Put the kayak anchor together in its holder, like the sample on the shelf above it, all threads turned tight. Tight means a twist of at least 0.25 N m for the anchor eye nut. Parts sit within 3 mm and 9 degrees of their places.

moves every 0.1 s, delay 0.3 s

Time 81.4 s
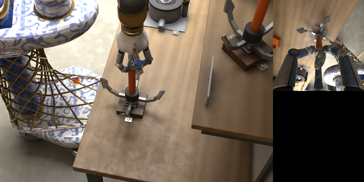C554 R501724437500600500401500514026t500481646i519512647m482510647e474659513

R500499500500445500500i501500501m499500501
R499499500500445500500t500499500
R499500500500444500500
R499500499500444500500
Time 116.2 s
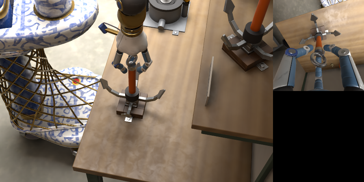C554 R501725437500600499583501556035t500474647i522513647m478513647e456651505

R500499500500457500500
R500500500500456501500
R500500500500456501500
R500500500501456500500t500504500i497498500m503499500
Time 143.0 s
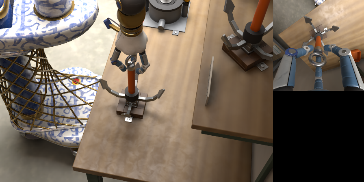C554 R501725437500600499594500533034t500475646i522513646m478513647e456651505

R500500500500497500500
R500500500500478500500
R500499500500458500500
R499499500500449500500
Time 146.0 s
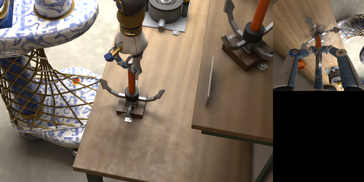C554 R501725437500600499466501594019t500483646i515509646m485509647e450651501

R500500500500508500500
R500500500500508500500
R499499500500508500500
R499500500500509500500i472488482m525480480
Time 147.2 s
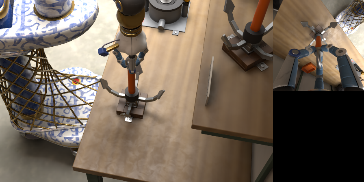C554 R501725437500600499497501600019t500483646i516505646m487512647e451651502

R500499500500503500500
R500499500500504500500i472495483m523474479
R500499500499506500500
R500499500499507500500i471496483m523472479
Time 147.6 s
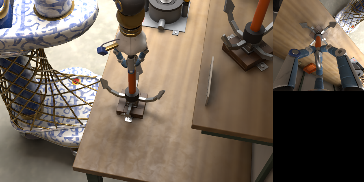C554 R500725437500600500500500600018t500483646i515505645m486512647e452651502

R500499500500506500500
R500499500500504500500i471497484m522471479
R500500500500503500500
R501499500500503501500i471498484m522470479
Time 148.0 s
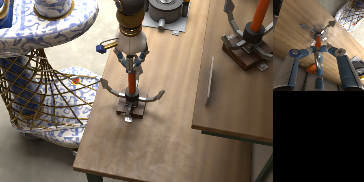C554 R500725437500600499508501600019t500483646i515505645m486512647e452651502

R501499499500504501500
R500500499500504500500i474495485m521470479
R500500499500504500500i477490486
R499500500500503500500t500520489i494481493m519488486
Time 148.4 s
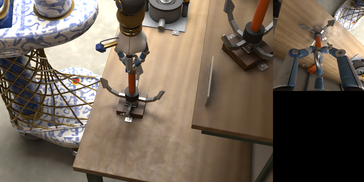C554 R501725437500600499512501599019t500482646i511512645m486511647e452651502

R500499501500503500500t500514492i499483495m518502491
R499499501500503500500t500515491i498484494m520501490
R499499500500503500500t500513493i496489495m518500492
R499499500501504500500t500507497i503494500m511503497
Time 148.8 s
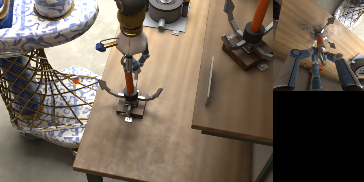C554 R501725437500600499517501599003t500489643i497507638m492494640e452651502

R499499500501506500500t500504499i506496503m507505500
R499499500500508500500t500505498m508505499
R499500500500508500500i502496501
R500500499500508500500t500507497i498495499m511501497
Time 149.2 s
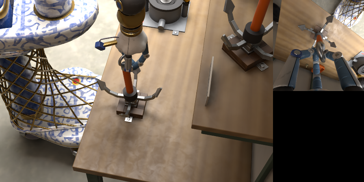C554 R501725437500600499522501598001t500489644i499506639m492496641e452651502

R500500499500508500500t500497503i508501506m498508505
R500500500500508500500t500500502i506500505m500507504
R500500500500508500500t500501502i504499505m502506504
R500500500500508500500t500504500i500497501m503500501
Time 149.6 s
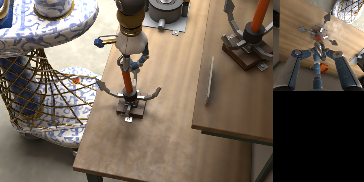C554 R501725437500600499534501594000t500490644i503505642m492498642e453651503

R499500500500508500500t500504500i498496500m504498500
R499500500500506500500t500505500i496495500m504498500
R500500500500503500500t500504498i494494496m507496496
Rt500512492i484488488m518490487
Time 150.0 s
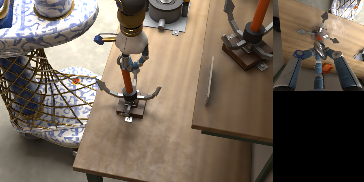C554 R501725437500600499546501589001t500492646i507506647m493504647e453651503

Rt500519486i476484478m526485477
Rm526486478
Rt500508493i487491488m514493488
Rt500491499i506502498m496503497
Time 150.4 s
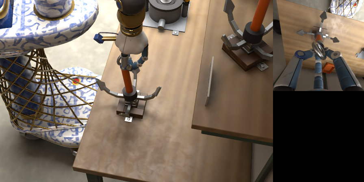C554 R501725437500600499549501587000t500493646i505504646m494503647e454651503

Rt500483501i517508501m485510500
Rt500484502i519509502m485510502
Rt500488503i519509503
Rt500495501i515506502
Ri510503501
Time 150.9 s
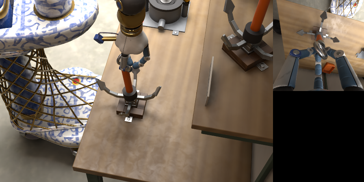C554 R501725437500600499549501587021t500480645i514510645m484509645e454651503

Ri505500500
Ri496498500
Ri493497500
hold
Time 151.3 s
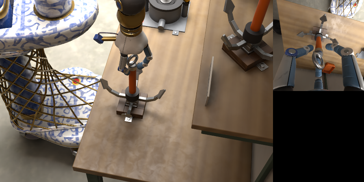C554 R501725437500600499549501587039t500475646i528516647m478513647e453651503

hold
hold
Rt500499500i500501500m499501500
Rt500498500i501501500
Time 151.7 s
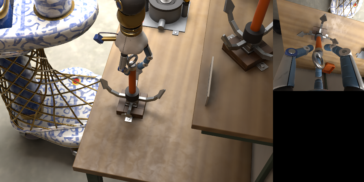C554 R501725437500600499549501587034t500475646i522513647m478513647e453651503

hold
R500500500500489500500
R500499500500473500500
R500499500500464500500
R500499500500462500500t500501500i499499500m501499500
R500500500500463501500t500505500i495497500m505497500
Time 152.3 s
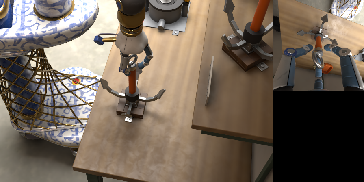C554 R501725437500600499538501593037t500473646i523514647m477513647e453651503

R500500500500463501500
R500500500500474500500t500505500i495497500m505497500
R500499500500489500500t500505500i495497500m505497500
Rt500505500i495497500m505497500
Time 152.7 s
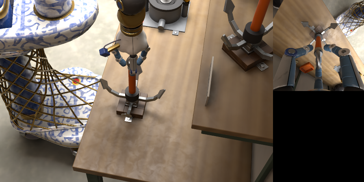C554 R501725437500600499476501597030t500477647i520512647m480512647e451651501

Rt500505500i495497499m501499499
Rt500502499m504497498
Rt500509495i487492492m514492492
Rt500515492i479488487m523487487
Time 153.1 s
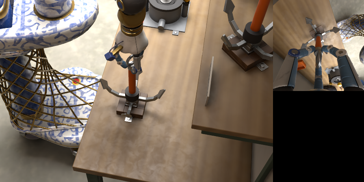C554 R501724437500600499466501594022t500481647i516509647m482510648e451651501

hold
Rm521488488
Rm520488488
hold
R500499499500502500500
R500499499500505500500
R500500500500508500500
R500500500500508500500t500515492
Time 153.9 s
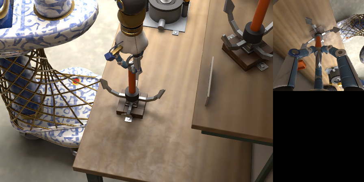C554 R501724437500600499467501594019t500482646i515508646m484509646e451651501

R500499500500508500500t500517491i476489485m522485485
R499499500500508500500t500520490i473488483m524483483
R499499500500509499500t500521489i471487481m525482481
R500499500500509499500i471488481
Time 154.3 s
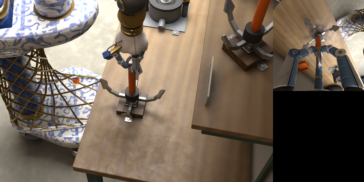C554 R501725437500600499477501597019t500482646i516507646m485510646e451651501

R500499500500508500500t500520489m525480481
R500499500500508500500i471490481m524479481
R500499500500509500500
R500499500500509500500
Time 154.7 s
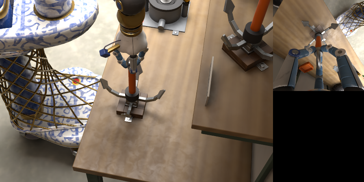C554 R501725437500600499490501600019t500483646i516506646m486512646e451651501

R500499500500508500500i471493482m523477481
R500499500499508500500
R500499500499508500500i470495482m522475481
R500499500500508500500
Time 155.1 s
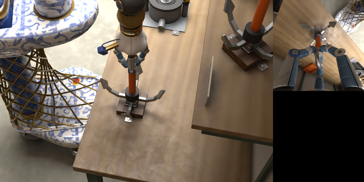C554 R501725437500600499503501600019t500483646i516504646m487513646e452651502

R501499500500507500500i469496483m521473481
R501499500500505500500
R500499500500504500500i469498483m520471481
R500499500500504500500
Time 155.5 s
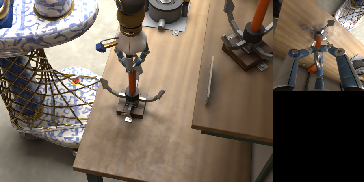C554 R501725437500600499513501599018t500483646i515504645m487514646e452651502

R500499500500504500500i470500483m520470480
hold
R500499500500503500500i470501483m519468479
R500499500500504500500
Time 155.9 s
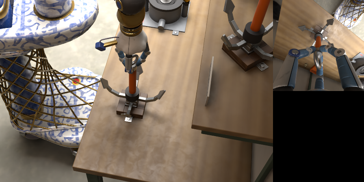C554 R501724437500600499518501598018t500483646i515504645m486514647e452651502

R500500499500504500500t501522488i476491485m520470479
R499500500500504501500t500516491i494478491m520500490
R499499500500503501500t500509496i508488503m512505497
R500500500500503500500t500504499i512493507m506508502
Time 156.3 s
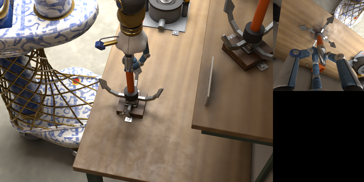C554 R501724437500600499522501598009t500488643i492513636m492493639e452651503

R500500500500504500500t500506498i507493504m509505500
R499500500500506500500m508504500
R499500500500508500500t500508497i497493498m511502498
R499500500500508500500i496493498
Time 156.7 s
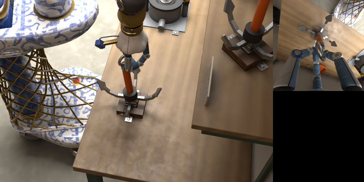C554 R501724437500600498526502596001t500489644i499506640m492496641e453651503

R500500500500508500500
R500500500500508500500
R500500500500508500500i495493496m511500496
R499500499500508500500
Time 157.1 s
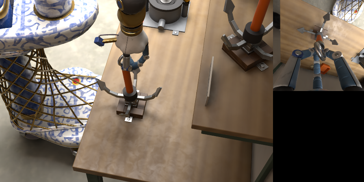C554 R501724437500600498539502592000t500490645i502505643m492498643e453651503

R499500499500508499500
R499500500500508499500t500508496
R500499500501508500500t500510494i492491493m514499493
R500499500501508500500t500507496i495493496m511500496
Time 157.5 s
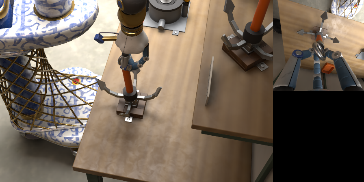C554 R501724437500600498548502588000t500490645i502505643m492498643e453651503

R500500500500508500500
R499500500500508500500t500507496
R500500500500508500500
R500500500500508500500
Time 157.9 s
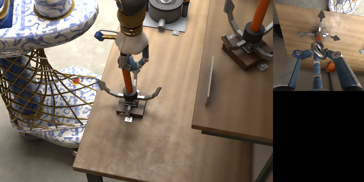C554 R501724437500600499559501581000t500491645i502505643m492498643e454651503

R499499500500508500500
R499499500500508500500
R500500500500508500500
R500500500500508500500
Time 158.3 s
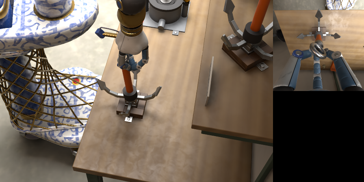C554 R501724437500600499569501572000t500490645i502505643m492498643e454651504

R500500501500508500500t500508496i494493496m512500495
R500500501500508500500t500498501i507501503m499508503
R500499501500508500500t500502501i503498503m502505503
R500500500500508500500t500503501i502498503m503505503
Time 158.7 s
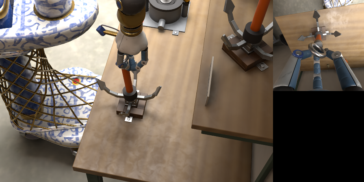C554 R501724437500600499577501563000t500490645i502504643m492498643e455651504

R500500500500508500500
R499500501500508500500t500505500i497498500m504499500
R499500501500508500500t500507496i491495494m510495494
R500500501500508500500t500516491i480488486m521489486
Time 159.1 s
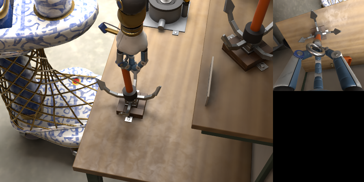C554 R501724437500600499584501555001t500491647i506504647m492503647e455651504

R500500501500508500500t500522486i473484478m528485478
R500500501500508500500t500515492i481489487m520489487
R500500501500506500500t500508496i490493494m511494494
Rt500503498i496497497m505497497
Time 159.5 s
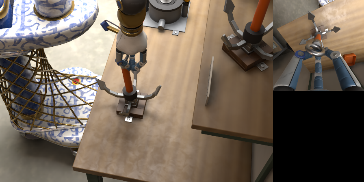C554 R501724437500600499590501543000t500493646i505503647m494502647e456651505

Rt500503498i496496497
Rt500503498m505497497
hold
Rt500500499i499498498m502499498
Rt500492499i507503499m494504499
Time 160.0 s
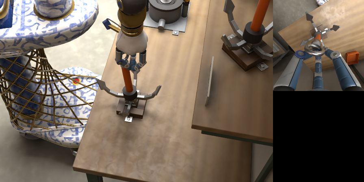C554 R501724437499600499592501538000t500492647i506503647m493503647e456651505

Rt500486500i515508500m486509500
Rt500485500i516509500m485510500
Rt500484501
Rt500488501
Rt500491501i502502500m498501500
hold
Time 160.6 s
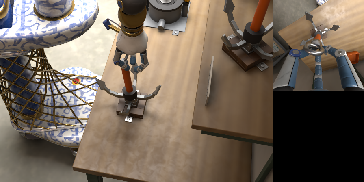C554 R501725437499600499592501538026t500480646i519510646m481510647e456651505

Rt500499500i499500500
Rt500504500m501500500
Rt500505500
Rt500505500
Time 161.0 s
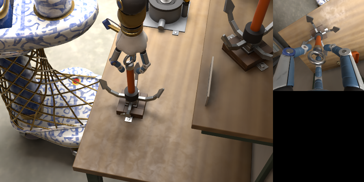C554 R501725437500600499592501538039t500469647i522513646m477513647e456651505

hold
hold
hold
Rt500499500i501501500m499500500
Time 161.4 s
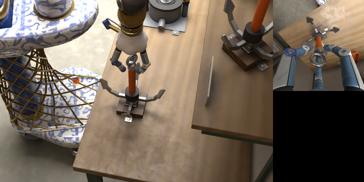C554 R501725437500600499592501538035t500474647i522512646m478513647e456651505

hold
R500499500500496500500
R500499500500477500500
R499500500500458500500
R499500500500450500500
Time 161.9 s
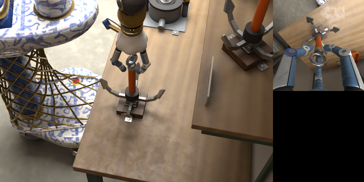C554 R501725437500600499592501538035t500474647i522513646m478513647e456651505

R500500500500450501500
R500500500500450501500
R500500500501449501500t500504500i498498500m503498500
R499500500501449501500t500505500i496498500m505497500
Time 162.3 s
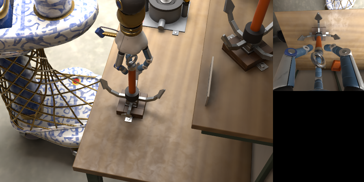C554 R501724437500600498554501584036t500474647i523513646m477513647e453651503

R500500500500454500500t500505500
R500499500500473500500t500505500i496498500m505498500
R500499500500491500500t500505500i496498500m505497500
Rt500505500i496498500m503499500
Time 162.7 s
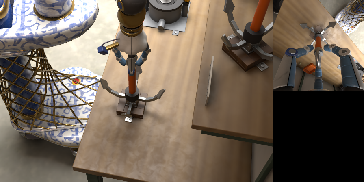C554 R501724437499600499490501600032t500476647i521512646m479512647e451651501

Rt500501499i496498500m501500499
Rt500502499i500499500m503499499
R499500500500500500500t500510496i491494495m513492494
Rt500516493i483490490m521488489
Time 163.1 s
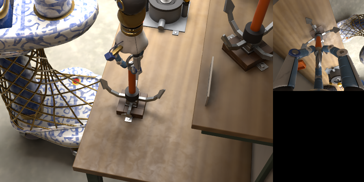C554 R501724437500600499466501594023t500481647i517510647m483510648e450651501

R500500500t500517492i481489489m522487487
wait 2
R499500500500501500500
R499500500500504500500
R499499500500507500500
R500500500500508500500
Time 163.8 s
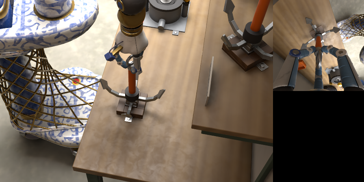C554 R501724437500600499467501594019t500483646i515509646m484509647e450651501

R500500500500508500500t500517491i479490488m521485486
R499499500500508500500t500519490i476490486m523483484
R499500500500508500500t500521488i473489483m524481482
R500500500500508500500t500522488i472488482m525480481
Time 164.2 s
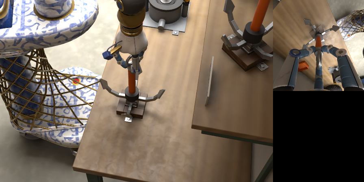C554 R501724437500600499477501597019t500483646i517508646m486511647e451651501

R500499500500509500500i472489482
R500499500500509500500
R500499500500508500500
R500499500500506500500i470491482m523477481
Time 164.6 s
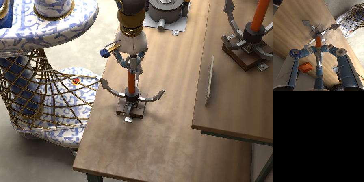C554 R501724437500600499489501599019t500483646i517507646m486511646e451651501

R499499501500504500500
R499499501500503500500
R500499500500503500500i471493483m523475481
R501499500500503500500
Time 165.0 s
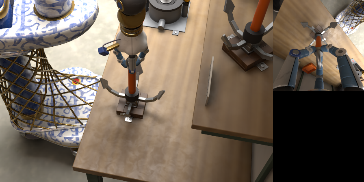C554 R501724437500600499497501600019t500483646i516506646m487512647e451651501

R500499500500504500500i471495483m523474480
R500500500500506500500
R500500500499507500500
R500499500499506500500i471496483m522472480
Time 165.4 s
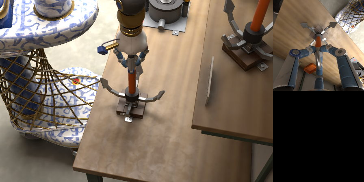C554 R501724437500600499501501600019t500483646i516506645m486512647e452651502

R501499500500504500500
R501499500500503500500i471498483m521471479
R500500500500504501500
R500500500500504501500
